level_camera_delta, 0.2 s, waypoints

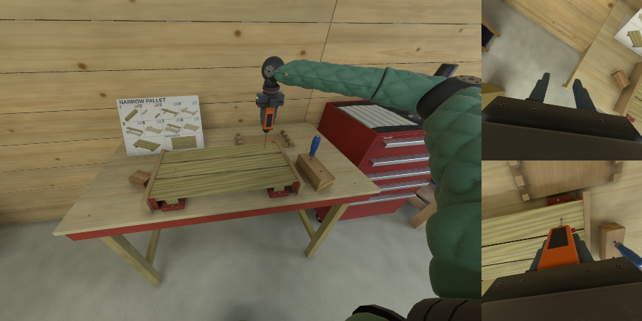R 126 328 693, 1 100 -2, 98 0 19, 42. L -719 249 250, -26 84 48, 88 0 48, 46. Base. Head -9 39. Camera 552, 0 63 77, 100 0 0

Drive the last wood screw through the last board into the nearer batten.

R500510500500501500490 L500500500 B500500500
